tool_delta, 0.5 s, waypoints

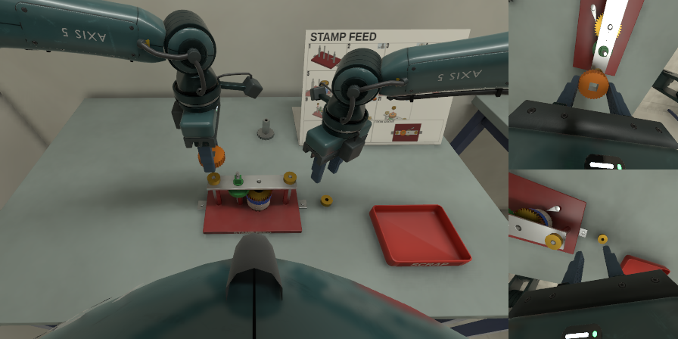R 146 388 322, 0 100 0, 84 -1 54, 36. L -84 344 327, 0 100 0, 2 0 -100, 49. Base. Head 0 50. Camera 512, 0 77 64, 100 0 0

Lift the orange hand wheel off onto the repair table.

R521462470500499631500 L398478595500500500490
